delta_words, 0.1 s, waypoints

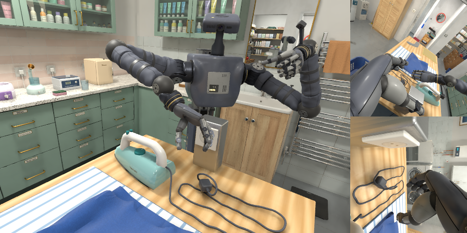R 72 307 553, -1 76 -65, 100 1 0, 64, tips 15 7 125, 21 86 125, 4 86 125, -12 87 122, -27 89 109. L 355 64 747, -93 37 -5, -6 -3 100, 96, tips 15 12 123, 21 -106 124, 4 -106 125, -13 -107 122, -28 -104 102. Camera 468, 2 36 93, 100 -6 0

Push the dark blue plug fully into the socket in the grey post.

R right 49 down 51 near 26 tipnear 3 ccw 11 tipleft 4 close 1t500501500i500500500m500500500r500499500l500500500 L right 0 tipaway 0
